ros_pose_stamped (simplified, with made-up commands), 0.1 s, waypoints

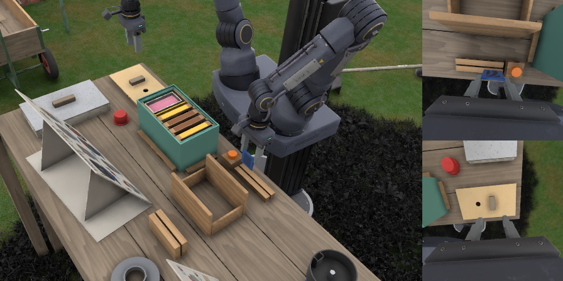R 408 -338 183, 0 0 -100, 10 -99 0, 45. L 294 255 101, 5 1 -100, 11 -99 0, 49. Base. Camera 903 936 1049, -40 -59 -71, -85 52 4
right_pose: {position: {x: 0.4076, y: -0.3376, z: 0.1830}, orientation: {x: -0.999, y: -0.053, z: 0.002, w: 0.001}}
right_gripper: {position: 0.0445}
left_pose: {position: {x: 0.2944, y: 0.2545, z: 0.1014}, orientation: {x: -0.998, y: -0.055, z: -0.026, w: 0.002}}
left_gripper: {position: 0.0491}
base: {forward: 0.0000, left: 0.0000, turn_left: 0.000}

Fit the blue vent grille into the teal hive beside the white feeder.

right_pose: {position: {x: 0.4080, y: -0.3381, z: 0.1827}, orientation: {x: -0.999, y: -0.045, z: 0.000, w: -0.001}}
left_pose: {position: {x: 0.3017, y: 0.1719, z: 0.1363}, orientation: {x: -0.998, y: -0.054, z: -0.025, w: 0.001}}
left_gripper: {position: 0.0433}
base: {forward: -0.0004, left: 0.0002, turn_left: 0.000}
